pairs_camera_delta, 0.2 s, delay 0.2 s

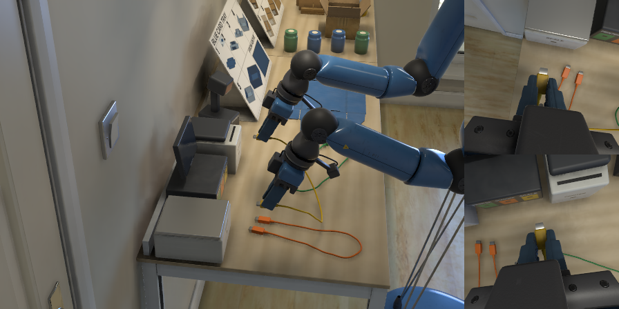R 83 -54 1723, -42 72 56, 15 -55 82, 16. L 84 102 1487, -42 72 55, 14 -55 82, 16. Base. Camera 1069, 0 -83 -55

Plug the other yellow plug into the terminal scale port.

R: position x=+0 y=+0 z=+0 grip=-16 | L: position x=+0 y=+0 z=+0 grip=-16 | base forward=+0 left=+0 turn_left=+0.0
